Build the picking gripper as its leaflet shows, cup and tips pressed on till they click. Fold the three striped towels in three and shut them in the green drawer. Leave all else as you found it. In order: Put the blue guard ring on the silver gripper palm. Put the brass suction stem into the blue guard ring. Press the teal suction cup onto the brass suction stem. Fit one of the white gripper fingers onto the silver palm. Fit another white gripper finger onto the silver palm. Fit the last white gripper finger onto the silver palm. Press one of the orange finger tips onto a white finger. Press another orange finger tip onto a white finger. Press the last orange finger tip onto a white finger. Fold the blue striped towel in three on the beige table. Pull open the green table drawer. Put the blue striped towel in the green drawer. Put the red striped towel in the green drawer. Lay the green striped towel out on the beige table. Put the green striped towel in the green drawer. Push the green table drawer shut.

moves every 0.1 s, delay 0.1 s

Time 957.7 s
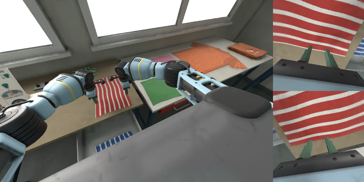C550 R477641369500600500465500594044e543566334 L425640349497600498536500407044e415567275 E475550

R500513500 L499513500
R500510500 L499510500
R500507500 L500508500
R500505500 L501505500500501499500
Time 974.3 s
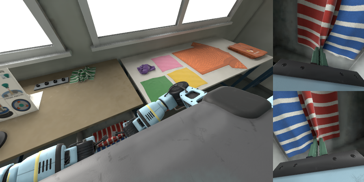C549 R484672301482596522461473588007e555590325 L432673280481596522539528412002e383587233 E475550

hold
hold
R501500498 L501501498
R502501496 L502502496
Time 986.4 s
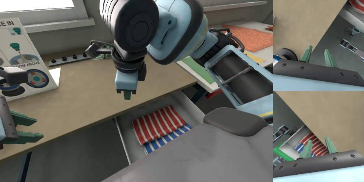C550 R492564307491598516503484599043e561536330 L432564273492598516570517431042e375537227 E475550

R497501524501508508500e522492499
R496501528501510509500e520499499
R495502531501511510500
R495502532501511510500
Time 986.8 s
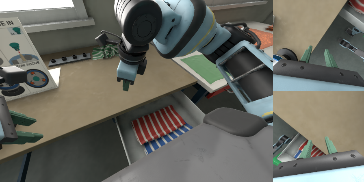C550 R490564317482596519518484597043e570533330 L432563273492598516570517431042e375537227 E475550

R496502532501511511500
R495501532501512511500
R495501533501512510500
R495502532501511510500
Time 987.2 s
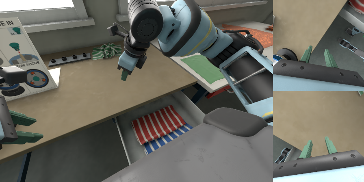C550 R488565332470592524537488592043e576537329 L432563273492598516570517431042e375537227 E475550

R496502532501511510500
R496501532501511510500
R496501533502512511500
R495502533502512510500
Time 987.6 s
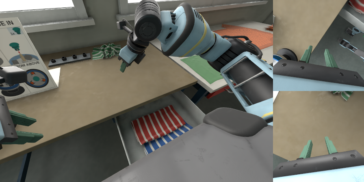C550 R485566346461587531554494584043e580541329 L432563273492598516570517431042e375537227 E475550

R493504535502512508500
R491506537503513507500
R489508539503514505500
R488508539504514503500
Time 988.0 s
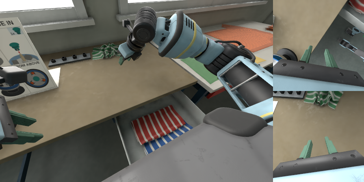C550 R482568362458581542570500571043e579545329 L432563273492598516570517431042e375537227 E475550

R486509540504514502500
R486509540504515502500
R487510541504515502500e471500501
R487509541505515502500e469499500
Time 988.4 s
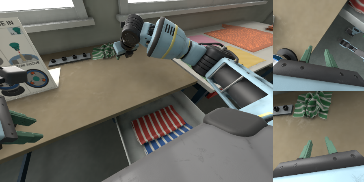C550 R476572380466577554584499554043e568548330 L432564273492598516570517431042e375537228 E475550

R487508540505514502500e467500499
R487509537504514502500e465501497
R489507532503512502500e467499496
R491505525503509502500
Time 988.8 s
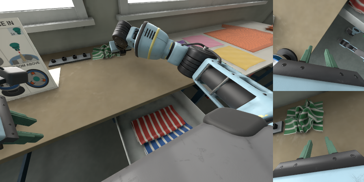C550 R470576397477573564594499535043e554548329 L432564273492598516570517431042e375537227 E475550

R494503518503507501500
R496502511502504500500
R498501505501502500500
hold
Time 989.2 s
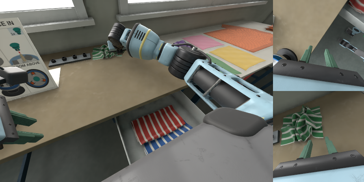C550 R468578404482571568596499527043e544548327 L432564273492598516570517431042e375537227 E475550

hold
R498500500501500500497
R495500501501499501493
R492501502502499501500
R490501503503499501494
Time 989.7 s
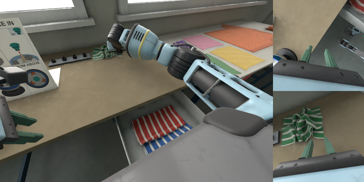C550 R467578405481570569596500527036e543548327 L432564273492598516570517431042e375537227 E475550

R488502504504498501500
R487503505505498501500
R489505508504499501500
R492507510
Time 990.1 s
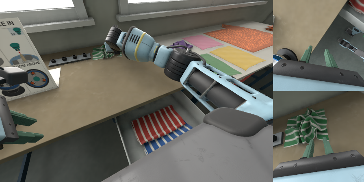C549 R462579406478566572596500529030e539549326 L432564273492598516570517431042e375537227 E475550

R495508511
R496508511
R497508510
R498506508
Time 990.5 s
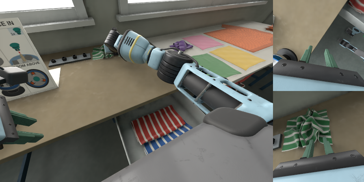C550 R459582411478564573596500529030e531549323 L432564273492598516570517431042e375537227 E475550

R499504506
R499503504
hold
hold
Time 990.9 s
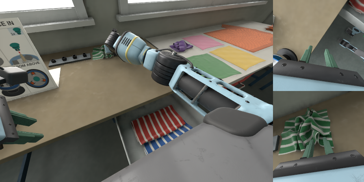C550 R458584414478564573596500529030e526549321 L432564273492598516570517431042e375537227 E475550

hold
hold
R500500501500500500493
hold
hold
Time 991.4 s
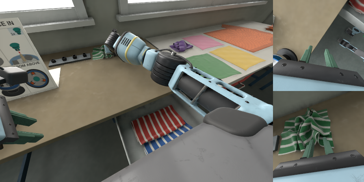C550 R458584414478564573596500529030e526549320 L432564273492598516570517431042e375537227 E475550

R500500499500500500493
hold
R500500500500500500494
hold
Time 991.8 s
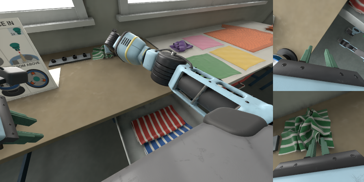C550 R458584414477564573596500529016e526549320 L432564273492598516570517431042e375537227 E475550

R500500500500500500497
hold
R500500500500500500497
R500500500
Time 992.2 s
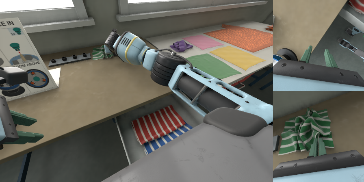C550 R458584414477564573596500529004e526549320 L432564273492598516570517431042e375537227 E475550

hold
hold
hold
R500500500500500500504
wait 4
R501500499500499500500 L501500502501499499500
R503499498 L503501505501498498500e500494499
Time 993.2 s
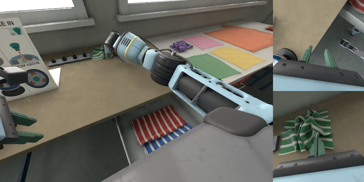C550 R458584414478564573596500529001e526549320 L432564273492598516570517431042e375537227 E475550

R507499497499499500500 L505501510502496497500e500490499
R509498495498499499500 L507501513503494495500e502488500
R511498493498498499500 L509502517503492494500e500492501
R513498490498498500500 L510502520504491493500e503498506
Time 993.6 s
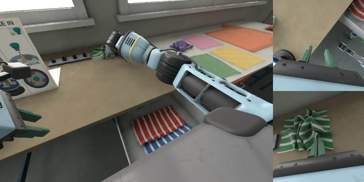C550 R461584413477565572595500531001e532550323 L434564277496598518575515436042e375533227 E475550

R517498489498498500500 L512502523505490491500e503504507
R519498487498498499500 L513502524505489491500e504505509
R519500485497499499500e531502506 L512503524506489491500
R519500485497499499500e529500505 L512502524506489491500
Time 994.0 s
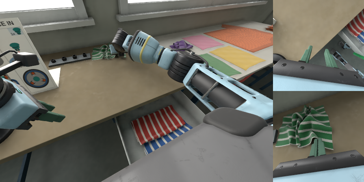C549 R468583408475567570594499534001e546552327 L439565287505597525586509449042e377534231 E475550

R519500486498498499500e528500504 L512502524505489491500
R519500486498499499500 L512502524505489492500e506513512
R519500486498499499500 L511502525505489495500
R519500486498499500500 L510503525505490498500
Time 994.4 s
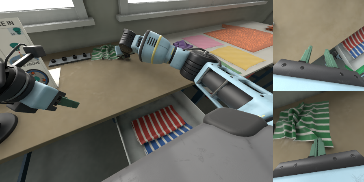C549 R476583401475570567594499535001e558552329 L444566298512593534594501465042e379538235 E475550

R520500486497499500500 L510503524505490499500
R520500485497498499500 L510503524505490499500
R519500486 L509503524505490500500
R519500486498499499500 L509503524505490500500
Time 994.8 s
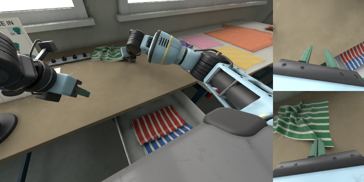C550 R485582395474572564593500537001e570553329 L449567309508590542598500480042e384539243 E475550

R519500486498499499500 L509502524505490500500
R519500486498499499500e521496497 L509502524505490500500
R519500485498499499500 L509503524505490499500
R519500485498498499500 L509503524505490499500
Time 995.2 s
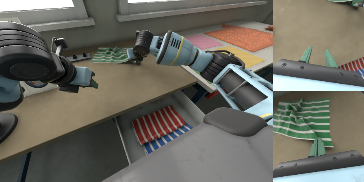C550 R494582388475574562592499538001e580553328 L453569319501587549600502496042e391540251 E475550

R519501485497498499500 L509503523504491500500
R520500486 L508502522504492500500
R519500486498499500500 L507501518504493500500
R518499486498499499500 L505502514503494500500e512497509
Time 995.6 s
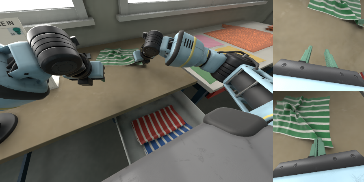C550 R503582382474576559591499540001e589552325 L456570330494584554599501510042e398540257 E475550

R517499487498499499500 L504501510502495500500
R515500489498499500500 L502500506502497499500
R512501491498499500500 L501500503
R509500493499499499500
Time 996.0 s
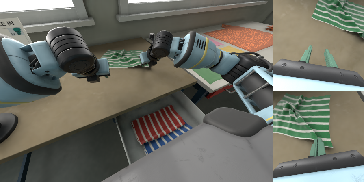C550 R510582376474578557591500542001e598552323 L458571335490582556598500517042e402540260 E475550

R506500495
R505500497
R503500499499500500500
hold
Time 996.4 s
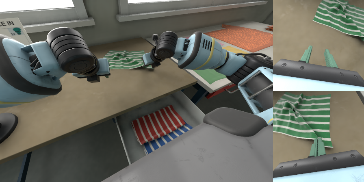C550 R514582374474579556591499543001e601552321 L458571335490582557598499518042e402540260 E475550

hold
hold
E502499
E518498
E547495
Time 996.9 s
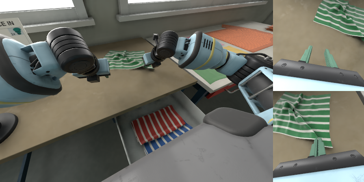C549 R514582374474579556591500542001e601552321 L458571335490582557598500517042e402540261 E475550

E581491
E609488
E622486
E618487
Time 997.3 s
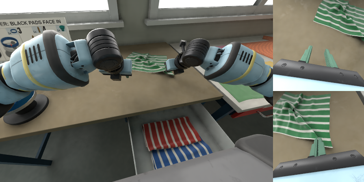C548 R553583364491579561599500515001e621552288 L488571342507582557599500489042e413541287 E492548

E597489
E562493
hold
hold
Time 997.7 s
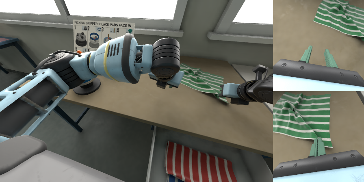C545 R604584327518579558595500470001e632553229 L536572336531582548584500446042e445541319 E518545

hold
hold
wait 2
R499500500
L499500500 B500499500
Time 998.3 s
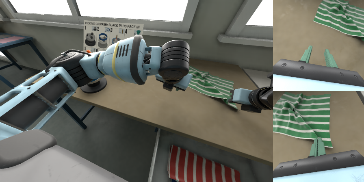C544 R607584323521579558594500466001e632553224 L541572335533582547582500443042e448541321 E520545

R498500501 L498500501 B500498500
R496500502 L497500502 B500496500
R494500502 L495500502 B500494500
R493500502 L493500502 B500492500
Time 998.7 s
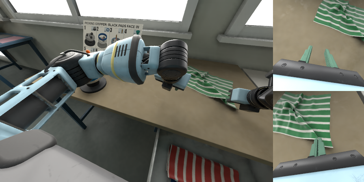C544 R606584323521579558594500466001e631553225 L539572335533582547582499443042e447541322 E520545

R492500503 L492500503 B500491500
R491500504 L490500504 B500490500
R489500504e498498507 L489501504 B500489500
R488500504 L488501504 B500487500
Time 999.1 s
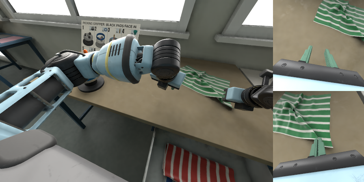C544 R602584325521579558594500466001e630554228 L535572336533582547582499443042e443542322 E520545

R487500505 L487500504 B500486500
R486500505 L487499505 B500485500
R486500505 L486500506 B500485500
R485500506 L485500506 B500485500
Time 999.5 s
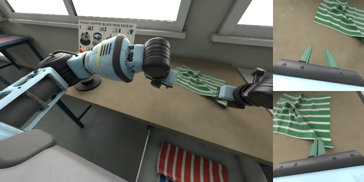C544 R596584327521579558594500466001e628553232 L529572338533582547582499443042e437543323 E520545

R485500506 L485500505e485497500 B500484499
R485500505 L485500505 B500484499
R486500505 L486500505 B500484500
R485500506 L485500505 B500485500
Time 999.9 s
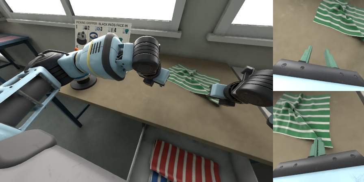C544 R589583329521579558594500466001e625554238 L523572341533582547582500443042e429542323 E520545

R485500506e494499510 L485500506 B500485500
R486500505e494497510 L486500506 B500486500
R487500504 L488500504 B500487500
R489500504 L489501504 B500488500
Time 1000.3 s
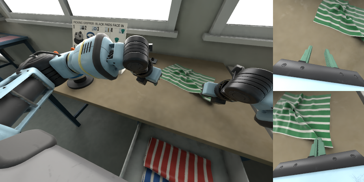C544 R583584331521579558594500466001e622554243 L516572343533582547582500443042e423543322 E520545

R490500504 L490500504 B500489500
R491500503 L491500503 B500490500
R492500503 L492500502 B500492500
R494500502 L494500502 B500493500
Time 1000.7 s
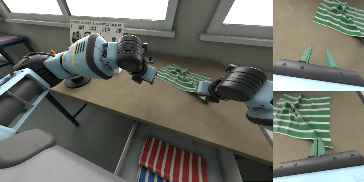C544 R579583333521579558594500466001e620554246 L512572344533582547582500443042e419543321 E520545

R495500502 L495500502 B500495500
R497500501 L497500501 B500497500
hold
R499500500
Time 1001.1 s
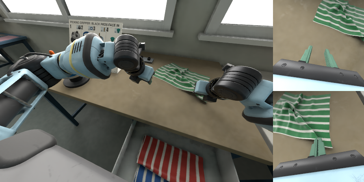C544 R577584333521579558594500466001e619554248 L510572345533582547582499443042e417544321 E520545

hold
hold
hold
L501501503
L503502506
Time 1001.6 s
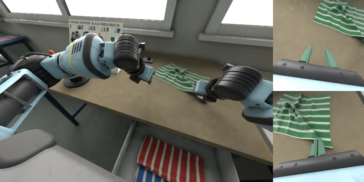C544 R577584333521579558594500466001e619554248 L510572345533582547582499443042e417544321 E520545

L506503510501500500500
L508504514501501499500
L510506518501501499500
L511506523502500499500
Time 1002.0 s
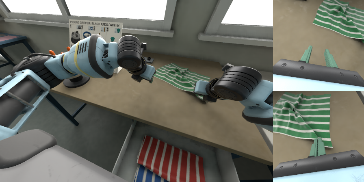C544 R577584333521579558594500466001e619554248 L513573349534581547582500442042e419545321 E520545

L513507525502500499500
L514508526502501499500
L513508526502501499500e511503501
L513507526502501498500e512502501
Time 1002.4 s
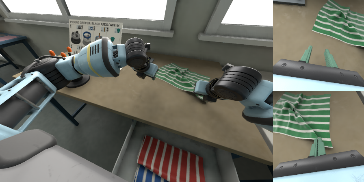C544 R577584333521579558594500466001e619554248 L518577360535580549581500442042e424547322 E520545

L513506525e514502501
L513507524502500499500e515503501
L511506520502501499500
L508504516
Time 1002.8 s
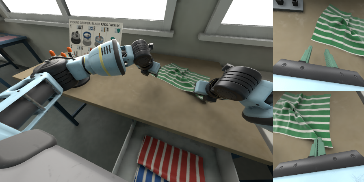C544 R577584333521579558594500466001e619554248 L524580372537578551581500441042e431548322 E520545

L506502511501500499500
L504502507
hold
L500500501
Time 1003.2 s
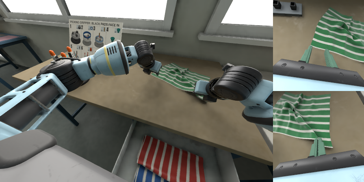C544 R577583333521579558594500466001e619554248 L527581377538577552580500441042e434549322 E520545

hold
hold
L501501501
L502502502499501501500
L503504504497501503500
